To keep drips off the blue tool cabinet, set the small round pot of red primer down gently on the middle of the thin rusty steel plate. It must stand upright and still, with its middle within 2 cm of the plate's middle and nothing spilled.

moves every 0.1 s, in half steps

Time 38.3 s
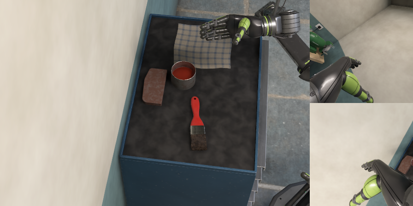C555 R541774500431483430428523566096t515488623i521606624m504606625r487607622l472604602e595829570 L587808391409483538536513592096t515512623i521394624m504394625r487393622l472396602e660883358

R503498498 L502498499
Rt500499499i500502499
Rt500492497i500509496m500505498r500503499
Rt498485492i500513493m500514492r500510495l499505497
Rt499480487i500521486m500518487r500514491l499511492
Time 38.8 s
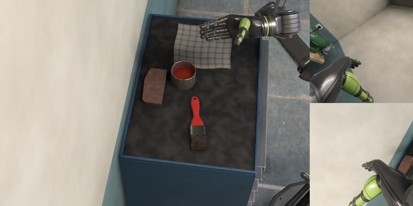C555 R541774500431483430428523566096t515481620i521611622m504612623r487610620l472605602e596829570 L587808391409483538536513592096t515512623i521394624m504394625r487393622l472396602e660883358

Rt499484487i500519485m500517486r500519485l498518484
Rt501490490m500512490l499513487
hold
Rr500504497l499504495
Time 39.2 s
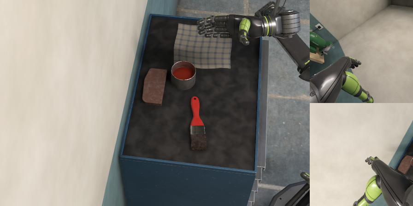C555 R541774500431483430428523566096t515464607i521629608m504630609r487629606l470622587e595829570 L587808391409483538537513592096t515512623i521394624m504394625r487393622l472396602e660883358

Rt501501501i500498501m500499501r500500501l500502498
R502502503502500499500t500508508i500487510m500488510r500489509l502493508
R501508509505502497500t500512510i500488510r500488510
R500520517509504491500t500511508i500490508m500489508r500492506l502491509
